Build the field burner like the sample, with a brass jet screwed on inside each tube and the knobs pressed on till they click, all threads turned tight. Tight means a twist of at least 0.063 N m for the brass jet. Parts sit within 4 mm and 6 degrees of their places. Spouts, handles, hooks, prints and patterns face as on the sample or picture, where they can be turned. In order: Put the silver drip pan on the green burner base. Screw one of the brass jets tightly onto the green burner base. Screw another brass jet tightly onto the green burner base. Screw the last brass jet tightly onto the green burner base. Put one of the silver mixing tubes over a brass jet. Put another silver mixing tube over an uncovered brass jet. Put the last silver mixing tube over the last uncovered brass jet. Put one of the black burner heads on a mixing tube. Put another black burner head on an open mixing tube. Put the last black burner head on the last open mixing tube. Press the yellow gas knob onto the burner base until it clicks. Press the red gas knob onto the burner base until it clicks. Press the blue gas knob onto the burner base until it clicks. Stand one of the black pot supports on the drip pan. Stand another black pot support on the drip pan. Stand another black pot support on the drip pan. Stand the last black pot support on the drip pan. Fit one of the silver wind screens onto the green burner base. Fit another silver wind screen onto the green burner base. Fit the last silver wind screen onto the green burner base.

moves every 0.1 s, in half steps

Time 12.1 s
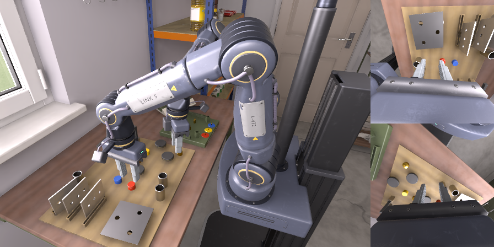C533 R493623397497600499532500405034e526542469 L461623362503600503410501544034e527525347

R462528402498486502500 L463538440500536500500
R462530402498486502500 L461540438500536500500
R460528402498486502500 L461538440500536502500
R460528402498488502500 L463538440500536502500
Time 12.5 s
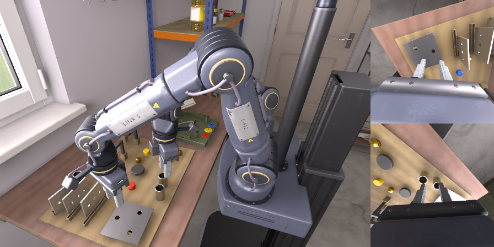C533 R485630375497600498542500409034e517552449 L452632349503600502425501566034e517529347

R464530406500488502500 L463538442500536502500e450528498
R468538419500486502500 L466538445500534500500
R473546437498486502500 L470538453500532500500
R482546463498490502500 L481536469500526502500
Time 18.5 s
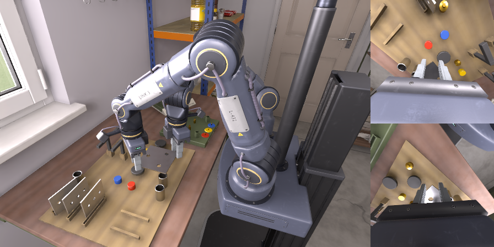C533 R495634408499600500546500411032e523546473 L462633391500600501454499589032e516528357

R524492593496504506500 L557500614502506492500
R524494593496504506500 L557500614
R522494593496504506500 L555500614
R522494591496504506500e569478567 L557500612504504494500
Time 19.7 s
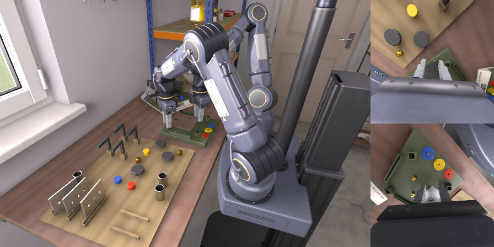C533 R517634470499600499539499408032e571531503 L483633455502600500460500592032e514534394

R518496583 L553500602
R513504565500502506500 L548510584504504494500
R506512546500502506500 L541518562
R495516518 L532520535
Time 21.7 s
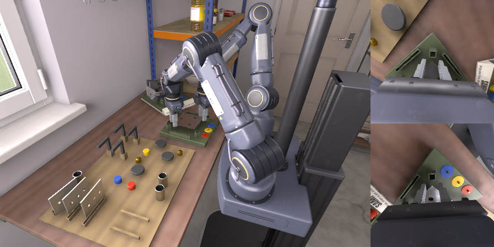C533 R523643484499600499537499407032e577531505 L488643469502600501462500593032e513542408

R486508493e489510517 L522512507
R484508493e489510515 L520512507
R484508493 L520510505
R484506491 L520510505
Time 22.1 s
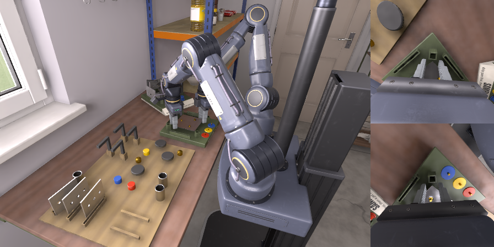C533 R523646484499600499537500407032e575532507 L488646469502600501462500593032e512543409

R484506491 L520510507
R484506493 L520508507
R484504493 L520506507
hold
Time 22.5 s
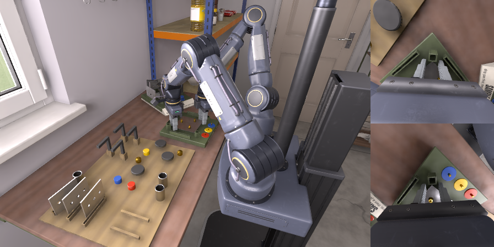C533 R523648484499600499537500407032e573533508 L488648470502600501463500593032e512544410

R484498493498500506508 L520500507
R484496493
hold
hold
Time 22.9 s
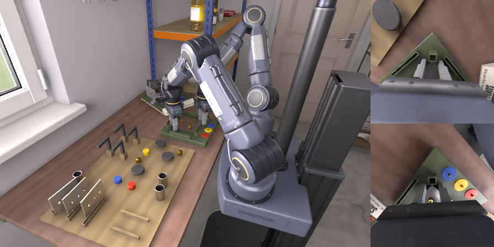C533 R523648484500600499537499407032e572534508 L488648470502600501463500593032e512544410

L520498505
hold
hold
R490494494498500508510 L514498505502502496510
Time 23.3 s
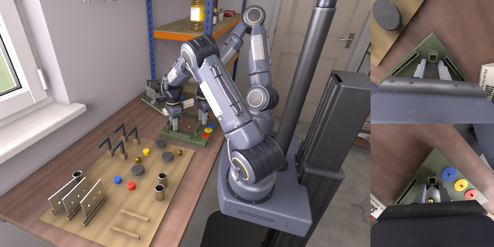C533 R523648484500600499537499407032e572534508 L488648469502600501462500593032e511544410

R496494496498500508508 L510498502502502496508
R500494498 L506498500
R502496498 L502496500
hold
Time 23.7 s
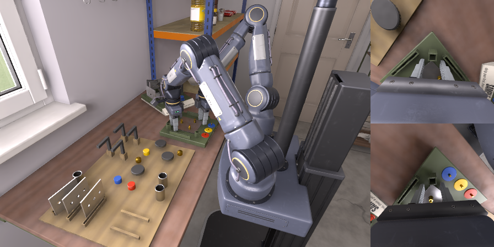C533 R523648484497600499537500407040e574533507 L488648470503600501463500593040e511544410

L498498496
hold
hold
hold
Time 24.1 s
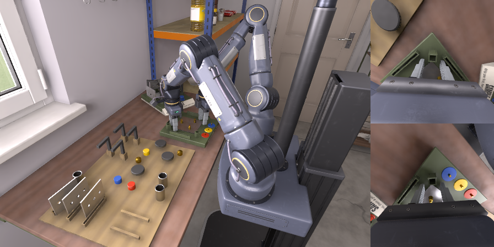C533 R523648484496600498537500407040e575533507 L488648470504600501463500593040e510544410

hold
hold
hold
R500498496 L500500496
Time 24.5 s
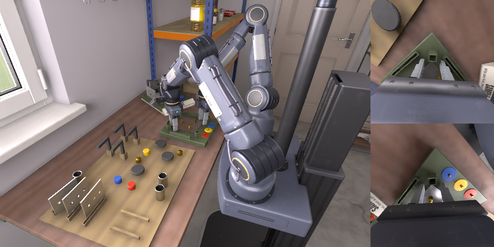C533 R523648484496600498537500407040e575533507 L488648470504600501463500593040e510544410

L500500494
hold
R502500496
hold
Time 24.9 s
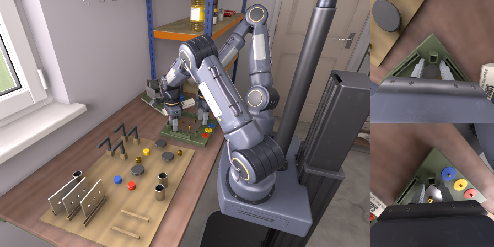C533 R523648484496600498537500407040e575533507 L488648469504600501463500593040e510544409

R502496498 L502496498
R502480498 L502484498500498500500
R500460498 L502472498500492500500
R500432498 L500464496500480500500
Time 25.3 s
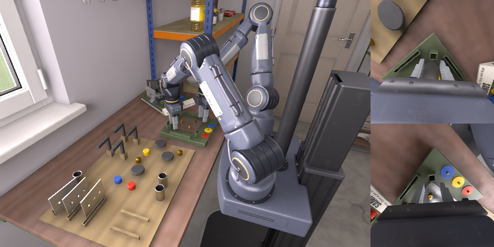C533 R523642484496600498537500407040e578531505 L488645469504600501459500591040e511543408

R502410500 L496466490500470500500
R504396500 L493470484500464500500
R508394502500502498500 L491476480500462500500
R519396515 L487484475500462500500e516486491
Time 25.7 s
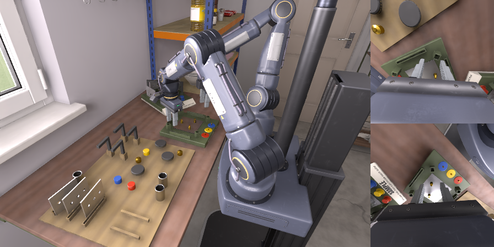C533 R524621485496600499536500407040e593524489 L486639466503600502437500578040e514539406

R531406529500504498500 L483490471498462500500
R546424546 L480494465498462500500
R557440560502502498500 L478496463500462500491
R565460567502502496500 L478498463500462500500
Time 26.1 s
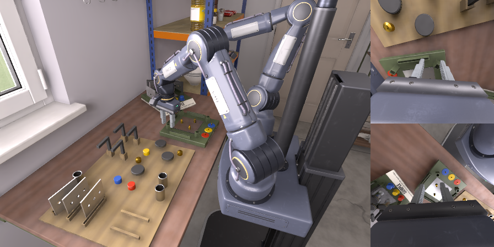C533 R534606495497600499535500406040e605522472 L482638459503600502418501557040e516537403

R571472573 L478500463500462500500
R573478575500504498500 L478500463498462500500
R573480575e501498468 L478498461498462500500
R573482577502502498500 L480498461498462500500
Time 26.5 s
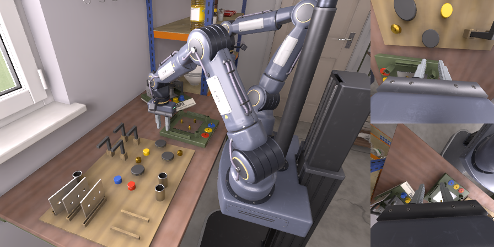C533 R548601512498600499533499406040e608523464 L477638451502600502405502532031e516535400

R573482577502502498500 L480498461500462500500
R573482575502502498500 L478498463500462502500
R575480575502504496500 L478498461498462500500
R569482571 L480498463498464500500
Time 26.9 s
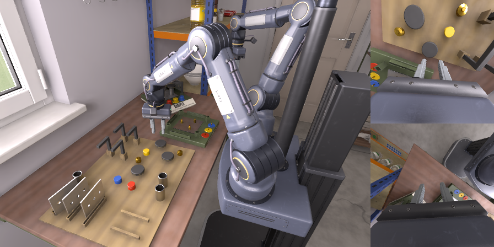C533 R563597528499600499531499405040e606522463 L472638444502600502400502504031e516534398

R565482567502502498500 L478498463500464500500
R552486552 L478498463500462500500
R538490536 L480500461498462500500
R523494521 L480500461498462500500
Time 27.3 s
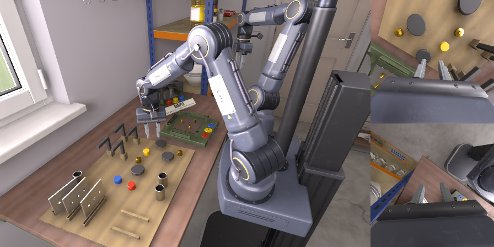C533 R573595539500600499530500405040e603522467 L468638436501600501403502476031e516533396

R515496511 L478498463500462500500
L478498463500464502500e504498498
L478498461500464502500e504498500
R502498498 L480498461498462500500
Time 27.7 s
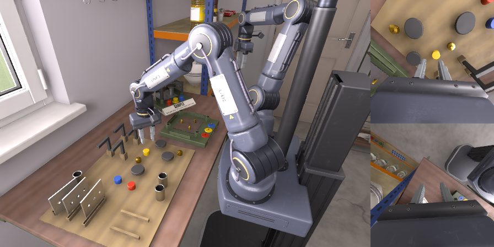C533 R574595540500600500530500405040e603522468 L463638428500600501413501451031e516532395

L480498463498462500500
L480498463500462500500
L480498463500464500500
L478500463500464500500
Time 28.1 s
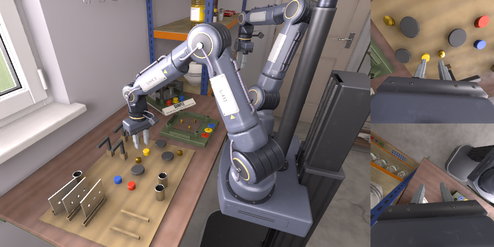C533 R574595540500600500530500405040e603522468 L458638421500600501430501428031e516532394

L480502465498464500500
L485510471498462500500
L491518480500464500500
L495522486500472500500
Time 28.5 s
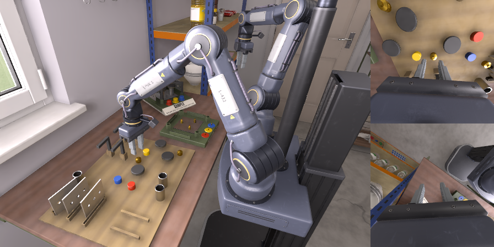C533 R574595540500600500530500405040e603522468 L455641416500600500451500413031e514534395

L500520492500482500500
L502512496
L502504498500498502500
L500502500
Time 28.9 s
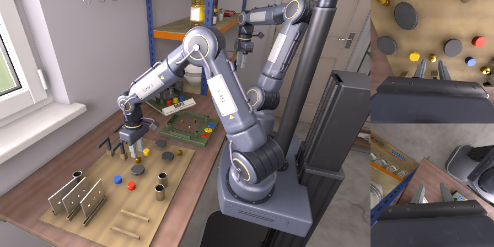C533 R574595540500600500530500405040e603522468 L455643415500600500457500410031e513535396

L500500500500500500500
hold
hold
hold
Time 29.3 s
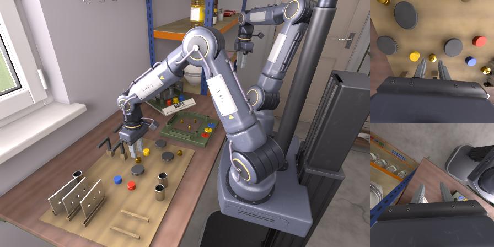C533 R574595540500600500530500405040e603522468 L455643415500600500457500410031e513535396

L504512496
L504526496
L502532498
L502530498
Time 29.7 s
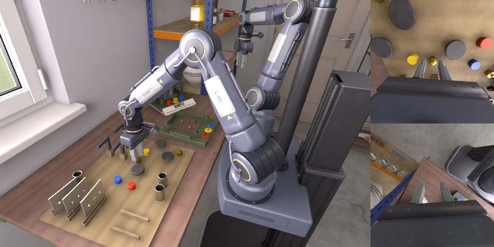C533 R574595540500600500530500405040e603522468 L455649415500600500456500410031e511537398

L502522498
L502512498
L502504498
hold
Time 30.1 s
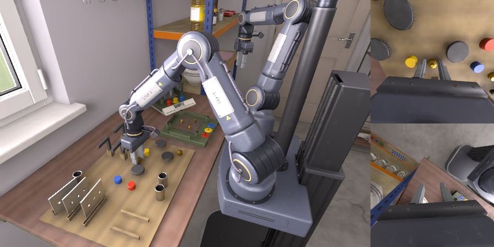C533 R574595540500600500530500405040e603522468 L456651415500600500456500410031e509538398

hold
L500500498500500500469
hold
hold
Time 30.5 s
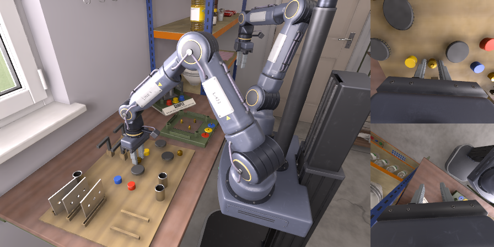C533 R574595540500600500530500405040e603522468 L455652415500600500456500410031e509538398

hold
hold
hold
hold
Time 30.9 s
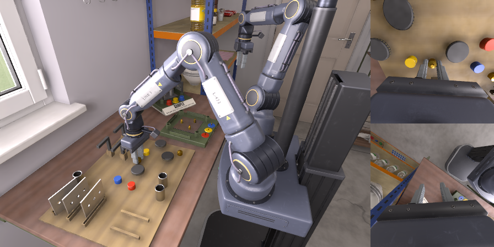C533 R574595540500600500530500405040e603522468 L455652415500600500456500410022e509538398

hold
L502496498
L502482498500498500500
L504466500500494500500e522486499
